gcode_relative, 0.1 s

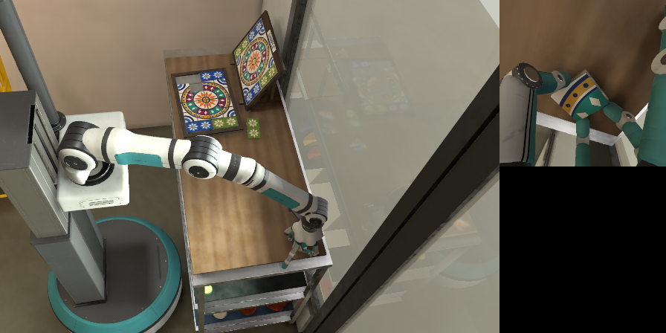R 738 -233 25, 0 0 -100, 87 -49 0, 54, tips 0 -35 146, 109 -35 133, 21 28 146, -20 28 146, -110 -36 132. Base. Camera 302 -840 1539, 17 53 -83, 98 -18 9

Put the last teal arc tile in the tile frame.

G91 G1 X-0.1 Y1.0 Z8.9 A0.0 B0.0 C0.0 S38.7
M100 (index) -3.3 0.7 2.0
M100 (little) 1.3 0.5 1.2
